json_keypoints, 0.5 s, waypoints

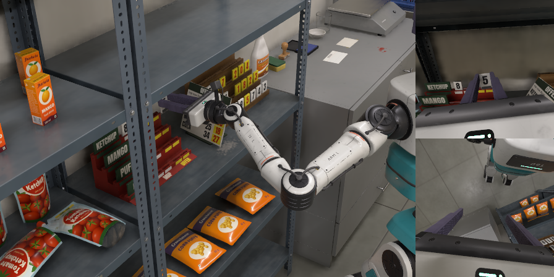R 334 -165 347, 0 0 -100, 0 100 0, 128. L 462 712 210, 84 54 -8, 55 -83 9, 31. Base. Camera -1036 1142 1040, 79 -30 -53, -37 -93 -3
{"right": {"points": [333.9, -165.6, 466.5, 333.8, -239.5, 346.5, 333.8, -91.5, 346.6]}, "left": {"points": [361.6, 646.8, 219.7, 476.0, 690.5, 212.1, 448.2, 732.8, 207.4]}, "base": [0.0, 0.0, 0.000]}

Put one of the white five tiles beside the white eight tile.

{"right": {"points": [333.8, -165.6, 466.3, 333.8, -239.6, 346.2, 333.8, -91.6, 346.3]}, "left": {"points": [356.6, 732.6, 190.7, 467.8, 781.4, 182.8, 445.9, 814.4, 178.5]}, "base": [0.3, 0.0, 0.000]}
